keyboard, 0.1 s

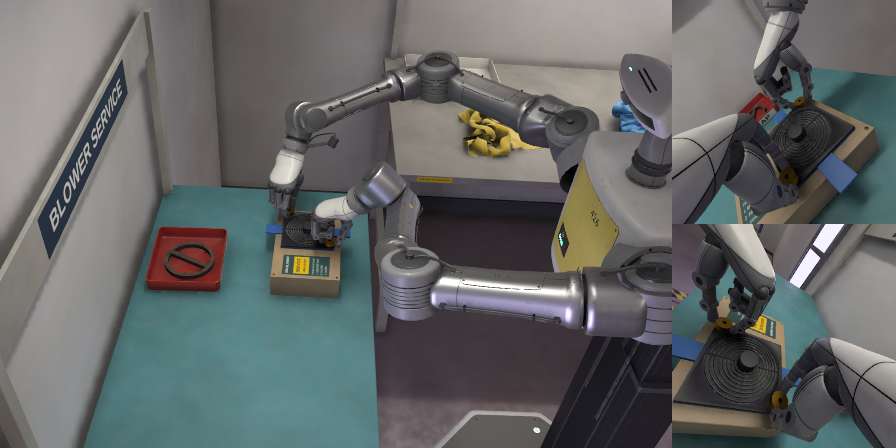R -52 1073 1291, 1 100 0, -39 1 -92, 10, tips 15 31 133, 17 68 135, 7 47 78, -11 44 69. L 51 1073 1186, 0 100 -1, 97 0 -22, 10, tips 15 -32 134, 17 -69 136, 7 -47 79, -11 -44 70. Base. Camera 1162, 4 65 76, 100 -6 0

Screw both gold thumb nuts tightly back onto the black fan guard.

R> d1 e7 x10 middle 0 0 -1 ring 0 1 -2 L> r1 e7 x10 middle 0 0 -2
